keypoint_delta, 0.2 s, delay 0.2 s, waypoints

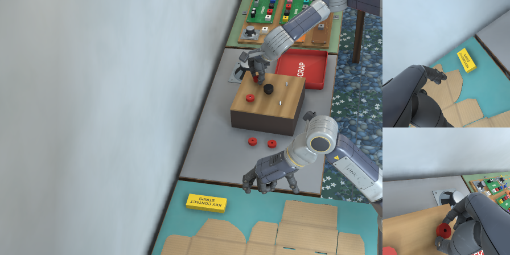R 97 1190 1516, -1 100 0, -39 0 92, 12, tips 15 28 124, 15 67 126, 6 44 74, -10 41 66, -22 39 60. L 91 1125 982, 0 100 0, 99 0 -17, 96, tips 15 12 123, 23 -106 124, 6 -106 125, -10 -40 66, -21 -39 60. Base. Camera 1288, -7 67 74, 100 10 0

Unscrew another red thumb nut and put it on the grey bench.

R500500501509500523496500476t501513496i502484496m500500496r500500496l502500496 L501500500499500500499500500t500500500i500500500m500500500r500500500l500500500 B500500500
